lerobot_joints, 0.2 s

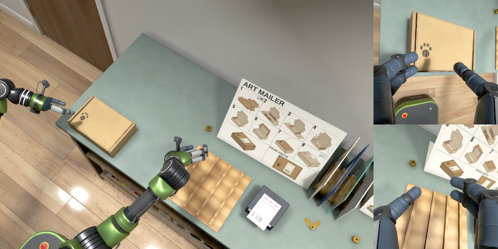R joints 16 35 77 34 -87 38, 805 -359 970, 81 -15 -56, 18 -85 49, 45, tips 0 -31 145, 12 30 146, -12 31 146. L joints 10 19 102 67 -92 92, 648 158 970, 48 -37 -79, -6 -92 39, 55, tips 0 37 146, 12 -35 147, -12 -36 147. Torso joints 583. Base. Camera 367 -623 2207, 36 26 -90, 57 -82 0
{"right_j1.pos": 16.5, "right_j2.pos": 34.8, "right_j3.pos": 77.2, "right_j4.pos": 33.8, "right_j5.pos": -86.6, "right_j6.pos": 37.6, "right_grip.pos": 35, "right_thumb_x.pos": 0.0, "right_thumb_y.pos": -31.3, "right_thumb_z.pos": 145.3, "right_index_x.pos": 11.5, "right_index_y.pos": 30.3, "right_index_z.pos": 146.5, "right_middle_x.pos": -11.5, "right_middle_y.pos": 30.6, "right_middle_z.pos": 146.3, "left_j1.pos": 10.5, "left_j2.pos": 18.5, "left_j3.pos": 101.8, "left_j4.pos": 67.1, "left_j5.pos": -92.1, "left_j6.pos": 91.8, "left_grip.pos": 44, "left_thumb_x.pos": 0.0, "left_thumb_y.pos": 36.9, "left_thumb_z.pos": 145.6, "left_index_x.pos": 11.5, "left_index_y.pos": -35.1, "left_index_z.pos": 146.6, "left_middle_x.pos": -11.5, "left_middle_y.pos": -35.9, "left_middle_z.pos": 146.6, "t1.pos": 582.7, "forward.pos": 0.0, "left.pos": 0.0, "turn_left.pos": 0.0}

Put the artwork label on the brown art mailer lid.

{"right_j1.pos": 22.9, "right_j2.pos": 33.7, "right_j3.pos": 77.9, "right_j4.pos": 32.9, "right_j5.pos": -85.4, "right_j6.pos": 22.4, "right_grip.pos": 36, "right_thumb_x.pos": 0.0, "right_thumb_y.pos": -31.0, "right_thumb_z.pos": 145.3, "right_index_x.pos": 11.5, "right_index_y.pos": 30.5, "right_index_z.pos": 146.5, "right_middle_x.pos": -11.5, "right_middle_y.pos": 30.9, "right_middle_z.pos": 146.4, "left_j1.pos": 10.9, "left_j2.pos": 22.5, "left_j3.pos": 96.2, "left_j4.pos": 69.9, "left_j5.pos": -93.4, "left_j6.pos": 93.2, "left_grip.pos": 44, "left_thumb_x.pos": 0.0, "left_thumb_y.pos": 37.7, "left_thumb_z.pos": 145.1, "left_index_x.pos": 11.5, "left_index_y.pos": -35.4, "left_index_z.pos": 146.6, "left_middle_x.pos": -11.5, "left_middle_y.pos": -36.3, "left_middle_z.pos": 146.6, "t1.pos": 582.7, "forward.pos": -0.1, "left.pos": 0.0, "turn_left.pos": 0.0}
